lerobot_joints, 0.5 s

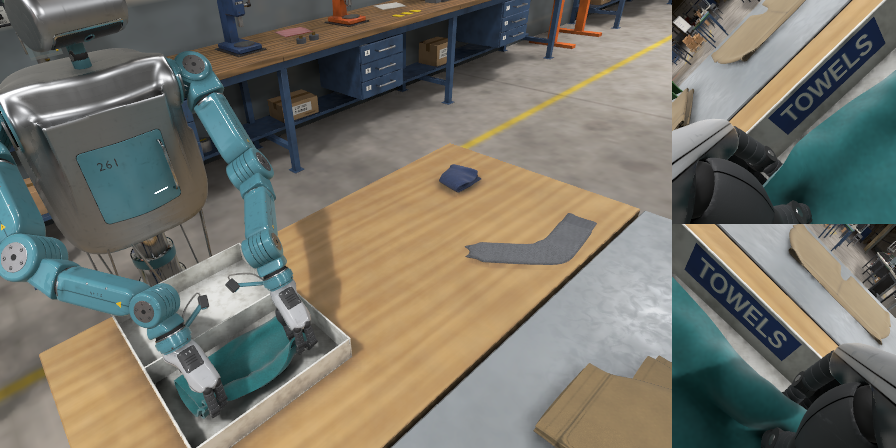R joints 54 8 -56 52 18 -54 44, 627 -104 832, 0 0 -100, 100 0 0, 4, tips 16 42 122, 21 61 125, 3 61 125. L joints 49 4 -43 52 10 -56 38, 626 99 832, 0 0 -100, -100 0 0, 4, tips 20 -41 123, 23 -61 126, 3 -58 124. Torso joints 370. Base. Camera 1223 -206 1594, -66 49 -57, 64 77 -8
{"right_j1.pos": 53.6, "right_j2.pos": 8.1, "right_j3.pos": -56.3, "right_j4.pos": 52.3, "right_j5.pos": 18.1, "right_j6.pos": -53.7, "right_j7.pos": 44.5, "right_grip.pos": 4, "right_thumb_x.pos": 16.2, "right_thumb_y.pos": 41.6, "right_thumb_z.pos": 122.1, "right_index_x.pos": 21.4, "right_index_y.pos": 60.6, "right_index_z.pos": 125.4, "right_middle_x.pos": 3.4, "right_middle_y.pos": 60.6, "right_middle_z.pos": 125.2, "left_j1.pos": 49.1, "left_j2.pos": 3.7, "left_j3.pos": -43.4, "left_j4.pos": 52.2, "left_j5.pos": 9.6, "left_j6.pos": -55.7, "left_j7.pos": 37.7, "left_grip.pos": 4, "left_thumb_x.pos": 20.2, "left_thumb_y.pos": -40.7, "left_thumb_z.pos": 123.0, "left_index_x.pos": 22.7, "left_index_y.pos": -61.5, "left_index_z.pos": 125.6, "left_middle_x.pos": 3.1, "left_middle_y.pos": -58.3, "left_middle_z.pos": 124.2, "t1.pos": 370.0, "forward.pos": 0.0, "left.pos": 0.0, "turn_left.pos": 0.0}

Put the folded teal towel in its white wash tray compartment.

{"right_j1.pos": 54.2, "right_j2.pos": 7.4, "right_j3.pos": -56.3, "right_j4.pos": 50.5, "right_j5.pos": 18.3, "right_j6.pos": -52.8, "right_j7.pos": 43.9, "right_grip.pos": 0, "right_thumb_x.pos": 16.7, "right_thumb_y.pos": 51.9, "right_thumb_z.pos": 117.9, "right_index_x.pos": 20.2, "right_index_y.pos": 48.6, "right_index_z.pos": 121.1, "right_middle_x.pos": 4.5, "right_middle_y.pos": 55.0, "right_middle_z.pos": 122.7, "left_j1.pos": 50.0, "left_j2.pos": 3.0, "left_j3.pos": -43.3, "left_j4.pos": 49.9, "left_j5.pos": 9.8, "left_j6.pos": -54.6, "left_j7.pos": 37.3, "left_grip.pos": 0, "left_thumb_x.pos": 17.0, "left_thumb_y.pos": -52.5, "left_thumb_z.pos": 117.7, "left_index_x.pos": 20.6, "left_index_y.pos": -49.4, "left_index_z.pos": 121.3, "left_middle_x.pos": 4.0, "left_middle_y.pos": -54.8, "left_middle_z.pos": 122.7, "t1.pos": 369.9, "forward.pos": 0.0, "left.pos": 0.0, "turn_left.pos": 0.0}
